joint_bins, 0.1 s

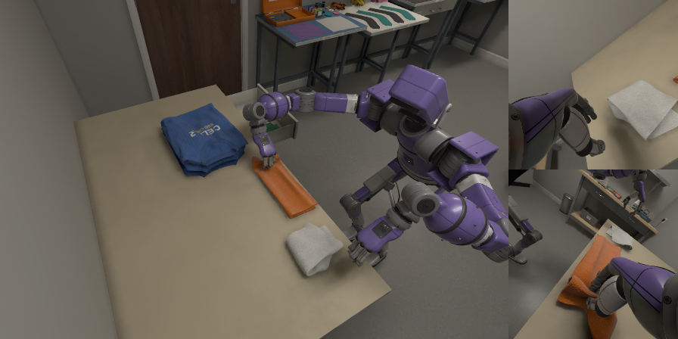R joints 121 46 -67 63 110 -93 -71, 606 -260 823, 0 -5 -100, 0 100 -5, 7, tips 16 40 122, 21 62 125, 4 62 125, -13 58 122. L joints 132 58 -67 100 72 -87 40, 604 266 933, 0 0 -100, -100 0 0, 42, tips 15 -18 124, 21 -75 126, 4 -76 125, -13 -76 122. Torso joints 218. Base. Camera 1080 469 1697, -34 -60 -73, -88 48 2

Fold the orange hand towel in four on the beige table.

129 128 128 129 128 127 129 0 128 128 128 128 128 128 128 127 128 128 128 128 128 128 128 128 128 128 128 112 128 128 128 128 128 128 128 128 128 128 128 128 128 128 128 128
